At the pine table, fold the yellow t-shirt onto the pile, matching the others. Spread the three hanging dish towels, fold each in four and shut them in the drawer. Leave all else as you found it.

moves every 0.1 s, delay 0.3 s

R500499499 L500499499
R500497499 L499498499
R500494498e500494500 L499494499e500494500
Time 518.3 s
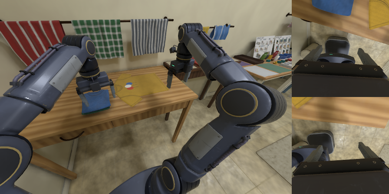C540 R546573363500600500587500550110e561537290 L451578335500600500587500550110e440541261 E470541

R499488498e500488499 L499488498e500488499
R499482498e500482500 L500482498e499482499
R499477499e500480501 L500477499e500480501
R500473499e499478502 L500473499e501478502
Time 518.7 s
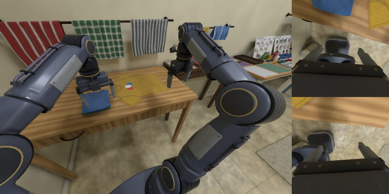C540 R546572363500600500587500550110e561538290 L450578335500600500587500550110e440542261 E470541

R500472499e499478502 L500473499e501479502
R499475499e500478501 L500476498e500478501
R500475499e500477501 L499475498e500477501
R500476498e500478500 L499476498e500478500
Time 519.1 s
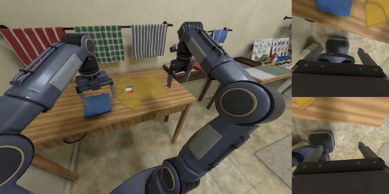C540 R546571363500600500587500550110e560538290 L451577335500600500587500550110e440543261 E470541

R500478498e500478500 L500478499e500479500
R500479498e500478500 L500479499e500479500
R500477499e500478500 L500478499e500478500
R499476499e500478500 L499477498e500478500
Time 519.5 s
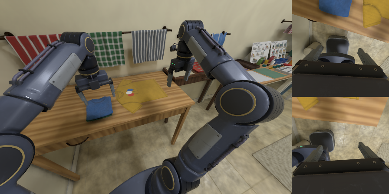C540 R546571363500600500587500550110e560537290 L450576335500600500587500550110e440542261 E470541

R499478498e500478500 L499478498e500478500
R499479498e500478500 L499479498e500479500
R500478499e500478500 L500478499e500478500
R500477499e500478500 L500477499e500478500
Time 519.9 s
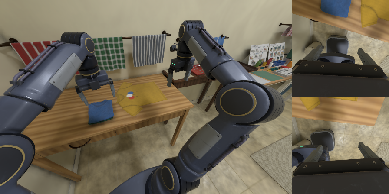C540 R546571363500600500587500550110e560538290 L450576335500600500587500550110e440543261 E470541

R500477498e500478500 L500478499e500478500
R499475498e499477500 L499476498e500478500
R499476498e499478501 L499477498e500478500
R499479499e500479500 L500478498e499479500
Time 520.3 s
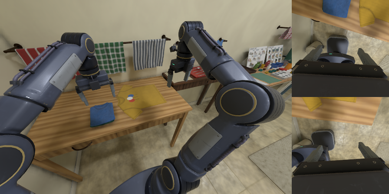C540 R546571363500600500587500550110e560539290 L451576335500600500587500550110e440543261 E470541

R501483499e501479499 L500483499e499478499
R500488498e501482498 L500488499e499482498
R499493498
hold
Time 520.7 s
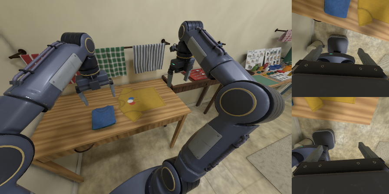C540 R546571363500600500587500550110e560538290 L451577335500600500587500550110e440543261 E470541

L499499498
hold
R500498498
hold
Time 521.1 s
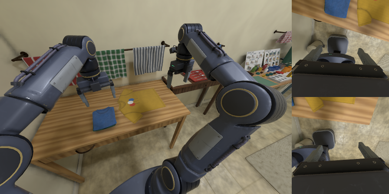C540 R546573363500600500587500550110e561537289 L451578335500600500587500550110e440541261 E470541

B503496498
B510489495
B518480490
B526471486
B532462482
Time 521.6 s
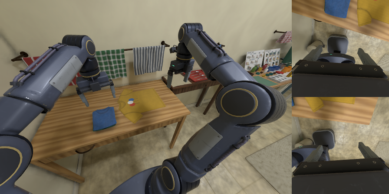C540 R546572363500600500587500550110e561537290 L451578335500600500587500550110e440541261 E470541

B537456479
B542450476
B543449475
B545447474
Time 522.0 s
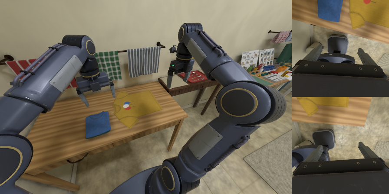C540 R546572363500600500587500550110e561537290 L451578335500600500587500550110e440541261 E470541

B543450476
B541452477
B538456479
B531463482
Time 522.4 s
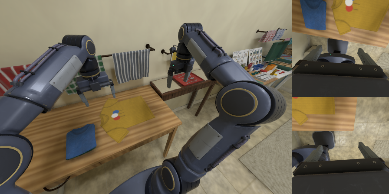C540 R546573363500600500587500550110e562537292 L451578335500600500587500550110e441541264 E470541

B525471486
B517481491
B509490495
hold
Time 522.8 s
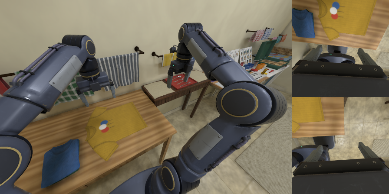C540 R546572362500600500587500550110e561537289 L451578335500600500587500550110e440541260 E470541

hold
hold
hold
hold
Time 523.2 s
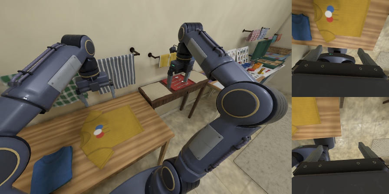C540 R546572362500600500587500550110e561537288 L450578334500600500587500550110e439541259 E470541

hold
hold
E504501
E524506
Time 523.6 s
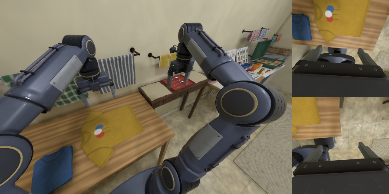C540 R546573363500600500587500550110e561537289 L451578335500600500587500550110e440541261 E470541

E554515
E584523
E600527
E595526
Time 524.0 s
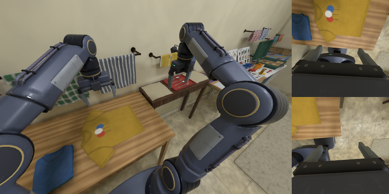C540 R547572362500600500587500549110e561537289 L451578335500600500587500549110e440541261 E471541

E569519
hold
L499500499
hold
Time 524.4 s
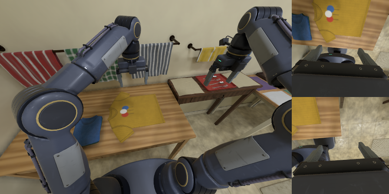C546 R593570338500600500599500514110e579535265 L494576349500600500599500514110e456539284 E492547

hold
hold
hold
R495503505500497500500 L495502501500497500500
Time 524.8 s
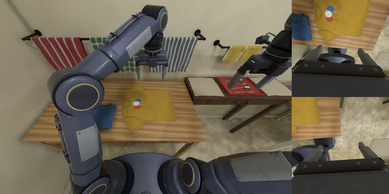C548 R606570326500600500600500501110e583534255 L510575349500600500600500501110e464539290 E500549

R490508511500494500495 L490506504500494500495
R484513519500491500500 L484510508500491500500
R481516523500489500492 L480513511500489500492
R478519527500487500500 L478516513500487500500
R478521529501486500496 L477518514500486500495
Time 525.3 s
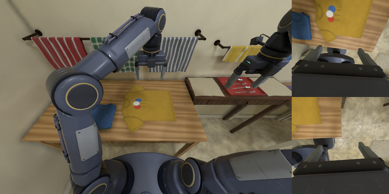C548 R604572329500600500600500506110e583535257 L508577351500600500600500506110e463539290 E500549

R479522529501486500500 L478519514500486500500
R478524528501486500496 L478521515501486500496
R479524527500486500500 L479521515501486500500
R480524526500486500497 L479521514500486500496
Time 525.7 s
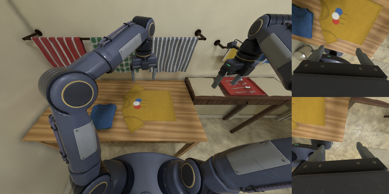C548 R597579339500600499598500521098e584535264 L500583356500600499598500522098e459538291 E500549

R480525527501486500500 L480523514500486500500
R480526527501485500496 L480524515500486500497
R481526525501486500500 L481523515501486500500
R482527525500486500496 L481524516501486500496
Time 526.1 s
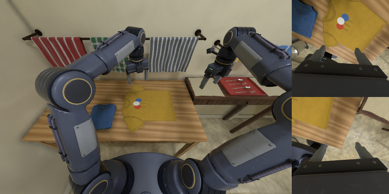C548 R588591353500600499590501543091e584537274 L491593363500600499590501543090e457539293 E500549

R482528525500485500500 L481526516500485500500
R483528525501485500497 L482527516500485500496
R484527524501486500500 L483526516501486500500
R484528523501486500496 L483527515501486500497
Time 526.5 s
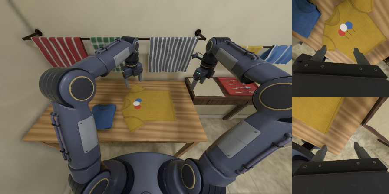C548 R581601362500600500581500559083e583541284 L484602369500600500581500559083e455541296 E500549

R484529523500486500500 L484527516500486500500
R485530523500486500496 L485528516500485500496
R486530522501486500500 L486528517500486500500
R486530521501485500496 L486528516501486500496
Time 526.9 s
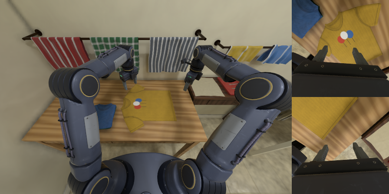C548 R574614374500600500565500576076e582546295 L476615377500600500565500576076e455544301 E500549

R487530521501485500500 L486529516501486500500
R487530521501486500496 L487529516501486499496
R488532520501487500500 L487531517500486500500
R488533519500487500495 L488532518500486500495
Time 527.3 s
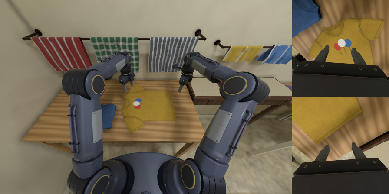C548 R568627383500600500548500588068e580553306 L471627384500600500548500588068e456550308 E500549

R489534519500487500500 L489534518500487500500
R489535518500486500496 L489535517501487500496
R490536518501486500500 L490536517501487500500
R491536517501487500497 L490536518501487500496
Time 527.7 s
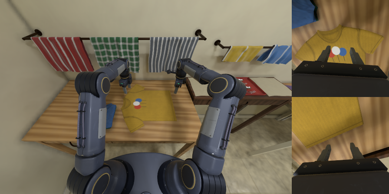C548 R564639391500600500532500595059e578562315 L466639390500600499532501595059e457558316 E500549

R492533515501488500500 L491534517500487500500
R493528512501490500500 L493529514500489500500
R495521509500492500500 L495522510501492500500
R497515505500495500500 L497515507501495500500
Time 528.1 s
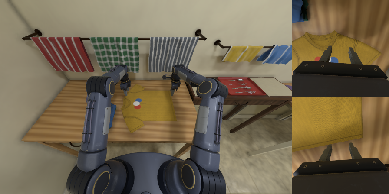C548 R559656399500600500511500599052e574574324 L461656399500600500511500599051e457569324 E500549

R498508502501497500500 L498507503
R500502500501499500497
R500499499500500500497
R500498499500500500497 L500499499
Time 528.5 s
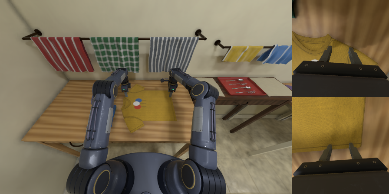C548 R557664403500600500501500600052e572582329 L460664403500600500501500600051e457578329 E500549

hold
hold
hold
hold
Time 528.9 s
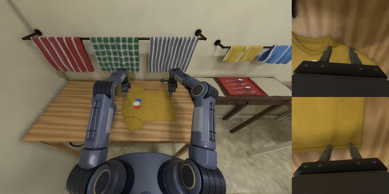C548 R557665403500600500500500600052e572583329 L459664403500600500501500600051e457579329 E500549

hold
hold
L500498498
R500498498
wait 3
R499501499 L500501498
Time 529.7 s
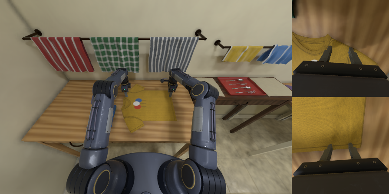C548 R557664403500600500500500600049e572582329 L460664403500600500501500600051e457578329 E500549

R499502499 L500502498
R499504499 L500504498
R500505499 L501505498
R500506498 L501506498
R499506498 L501506498
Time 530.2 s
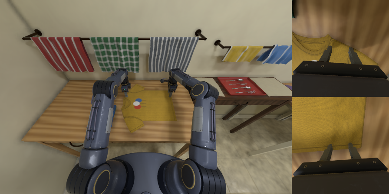C548 R557665403500600500500500600049e572582329 L460665403500600500501500600051e457578329 E500549

R499507498 L501507498
R499507499 L501507498
R500506499 L500506498
R499506499 L501506498500499500497
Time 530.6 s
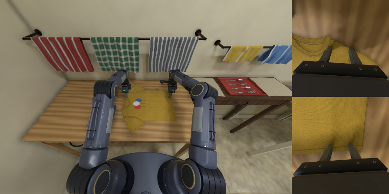C548 R557667403500600500500500600049e572583329 L460667403500600500501500600051e457579329 E500549

R499507499 L501507498
R499508499 L501508498
hold
hold
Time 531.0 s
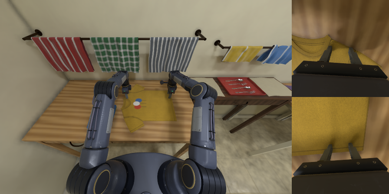C548 R557669403500600500500500600049e572584330 L460669403500600500500500600051e458580330 E500549

hold
hold
hold
R499505498 L501505498
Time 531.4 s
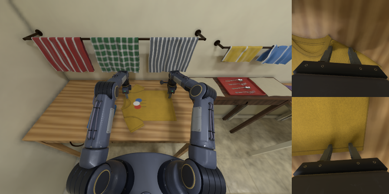C548 R557669404500600500500500600049e572585331 L460669403500600500500500600049e458581331 E500549

R499503498 L501503498
L501502499
R499502498500500500494 L500502498500500500494
hold
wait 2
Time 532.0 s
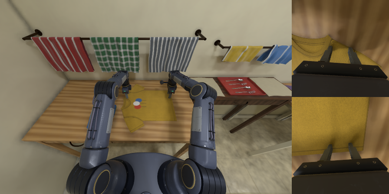C548 R557669403500600500500500600049e572584330 L460669403500600500500500600048e458580330 E500549

hold
L500502499
R500503499500500500492 L500502499500501500493
hold
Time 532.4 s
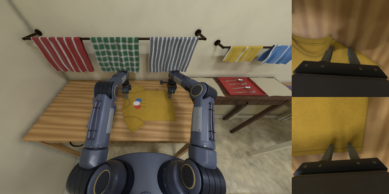C548 R557669403500600500500500600043e572584330 L460669403500600500500500600043e458580330 E500549

L500502499500500500500
hold
hold
R500502499500500500493 L500502499500500500493
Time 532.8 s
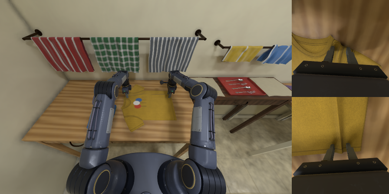C548 R557669403500600500500500600036e572584330 L461669403500600500501500600036e458580330 E500549

hold
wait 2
R500503499500500500493 L500502498500500500492
hold
hold
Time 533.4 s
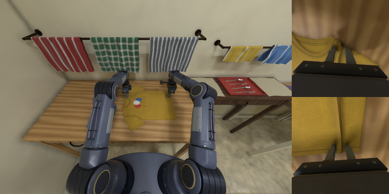C548 R557669403500600500500500600029e572584330 L461669403500600500500500600029e458580330 E500549

hold
R500502498500500500492 L500502499500500500493
hold
hold
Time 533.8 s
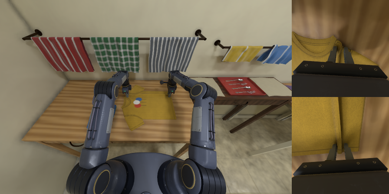C548 R557669403500600500500500600022e572584330 L461669403500600500500500600021e458580330 E500549

hold
R500503499500500500494 L499502499500500500495
hold
L499503499500500500495
R500503499500500500495 L500503499500501500495
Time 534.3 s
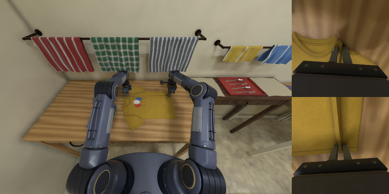C548 R557669403500600500500500600015e572584330 L461669403500600500500500600014e458580330 E500549

hold
L500503498500500500500
hold
hold
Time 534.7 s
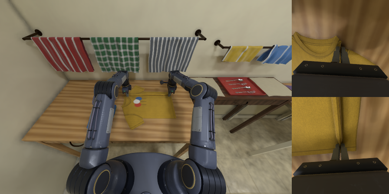C548 R557669403500600500500500600004e572584330 L461669403500600500500500600005e458580330 E500549

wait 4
R500498497 L499498498
R500493496501500500500 L500492497501500500500
R500485496502500500500 L500485496502500500500
R500478495503500500500 L500478495503500500500
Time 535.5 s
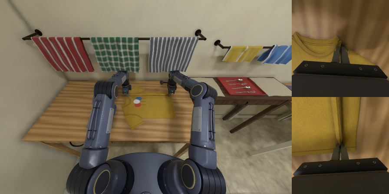C548 R557669403500600500500500600004e572584330 L461669403500600500500500600005e458580330 E500549

R500474494503500500500 L499475495503500500500
R500473494504500500500 L499473495504500500500
R501473495503500500500 L500474496504500500500
R501473496503500500500 L500474496503500500500
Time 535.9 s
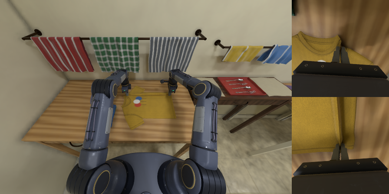C548 R557665402500600502500498600004e573579327 L461665401500600502500498600004e458574327 E500549

R501473497503500500500 L500474497503500500500
R500473497504500500500 L501472497504500500500
R500474497504500500500 L501473497504500500500
R501474498504500500500 L501474498503500500500
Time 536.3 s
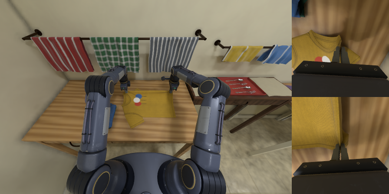C548 R557653400500600507500493600004e575571322 L461653400500600507500493600004e457566322 E500549

R501473498504500500500 L500473499504500500500
R501473499504500500500 L500474499504500500500
R501473499504500499500 L500473499505500500500
R501473500505500499500e504492491 L500473500505500500500
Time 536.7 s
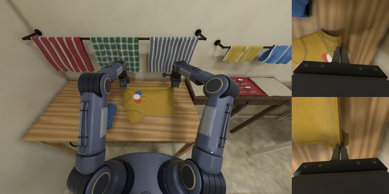C548 R558642399500599513500487599004e576564318 L461642399500599513500487599004e457559317 E500549

R501473500505500500500e504492491 L501473500505500500500
R502473501505500500500 L502473500505500500500
R501472501505500500500 L501473501505500500500
R501474501505500500500 L501474501505500500500
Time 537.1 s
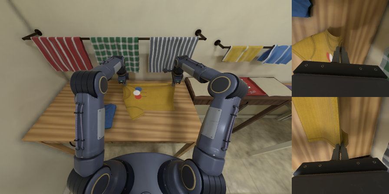C548 R558633399500598518500482598004e577559313 L461633399500598518500482598004e456554312 E500549

R501473502505500500500 L501473502505500500500
R501473502505500500500 L502472502505500500500
R501473502505500500500 L501473502505500500500
R501473502506500500500 L501473502505500500500
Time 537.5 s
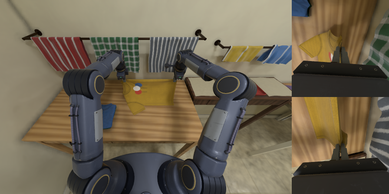C548 R559620400500597526500474597004e577555309 L462621400500597526500474597004e456550308 E500549

R502473502506500500500 L501474502506500500500
R502473502506500500500 L501474503506500500500
R501474503506500500500 L501474503506500500500
R501474505506500500500 L501474505506500500500
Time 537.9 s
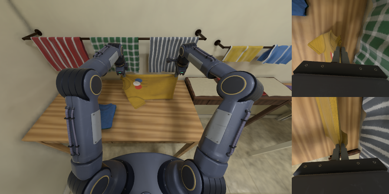C548 R559610402500595532500468595004e577552306 L463610401500595532500468595004e455547304 E500549

R501474506506500500500 L501474506506500500500
R501474506506500500500 L501474506506500500500
R501474507507500499500 L501474507507500500500
R501474508507500499500 L501475507507500500500
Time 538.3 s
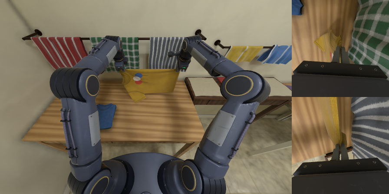C548 R560599403500592540500460592004e577550303 L463599403501592540500460592004e455545301 E500549

R501477507506500500500 L501477507506500500500
R501480506505500500500 L501480506505500500500
R500485505504501500500 L501485505504500500500
R500489503503500500500 L500489503503500500490
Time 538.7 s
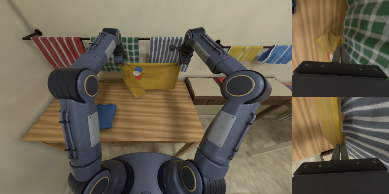C548 R560589407500588548500452588004e576549302 L464589407500588548500452588004e456544300 E500549

R500494501502500500500 L499494501
hold
hold
hold
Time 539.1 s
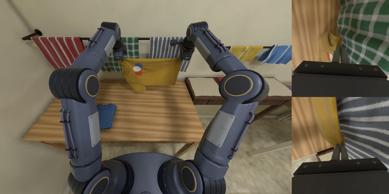C548 R561582409500585553500447585004e575549303 L464582409500585553500447585004e456544301 E500549

hold
hold
hold
L500499499
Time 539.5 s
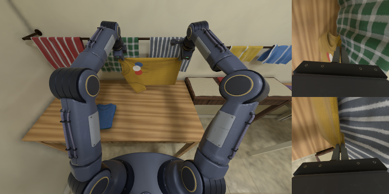C548 R561582409500585553500447585004e575549302 L464582409500585553500447585004e456544301 E500549

hold
hold
hold
hold
